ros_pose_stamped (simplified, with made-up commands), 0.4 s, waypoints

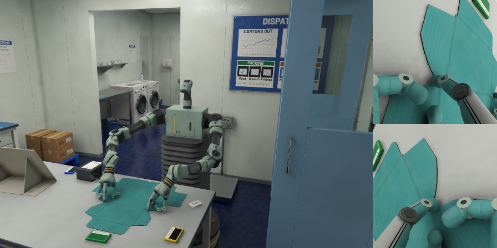R 758 -231 811, 67 23 -70, -66 -23 -71, 10, tips 0 -1 148, 16 9 108, -17 9 108. L 754 38 811, 60 -40 -69, 57 -38 73, 9, tips 0 1 147, 16 -9 108, -16 -9 108. Base. Camera 1906 612 1619, -92 -30 -26, -32 95 1
right_pose: {position: {x: 0.7583, y: -0.2307, z: 0.8108}, orientation: {x: -0.751, y: 0.536, z: -0.225, w: 0.314}}
right_gripper: {position: 0.0101}
right_thumb: {thumb_x: 0.0000, thumb_y: -0.0012, thumb_z: 0.1476}
right_index: {index_x: 0.0165, index_y: 0.0092, index_z: 0.1080}
right_middle: {middle_x: -0.0167, middle_y: 0.0093, middle_z: 0.1080}
left_pose: {position: {x: 0.7541, y: 0.0382, z: 0.8108}, orientation: {x: 0.811, y: 0.432, z: 0.186, w: 0.349}}
left_gripper: {position: 0.0094}
left_thumb: {thumb_x: 0.0000, thumb_y: 0.0007, thumb_z: 0.1472}
left_index: {index_x: 0.0164, index_y: -0.0093, index_z: 0.1082}
left_middle: {middle_x: -0.0162, middle_y: -0.0092, middle_z: 0.1083}
base: {forward: 0.0000, left: 0.0000, turn_left: 0.000}

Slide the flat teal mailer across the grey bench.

right_pose: {position: {x: 0.7161, y: -0.2189, z: 0.8080}, orientation: {x: -0.765, y: 0.536, z: -0.205, w: 0.292}}
right_gripper: {position: 0.0106}
right_thumb: {thumb_x: 0.0000, thumb_y: 0.0014, thumb_z: 0.1456}
right_index: {index_x: 0.0168, index_y: 0.0093, index_z: 0.1087}
right_middle: {middle_x: -0.0168, middle_y: 0.0093, middle_z: 0.1079}
left_pose: {position: {x: 0.7131, y: 0.0364, z: 0.8089}, orientation: {x: 0.824, y: 0.431, z: 0.169, w: 0.328}}
left_gripper: {position: 0.0099}
left_thumb: {thumb_x: 0.0000, thumb_y: -0.0013, thumb_z: 0.1462}
left_index: {index_x: 0.0165, index_y: -0.0093, index_z: 0.1081}
left_middle: {middle_x: -0.0163, middle_y: -0.0092, middle_z: 0.1082}
base: {forward: -0.0001, left: 0.0000, turn_left: 0.000}
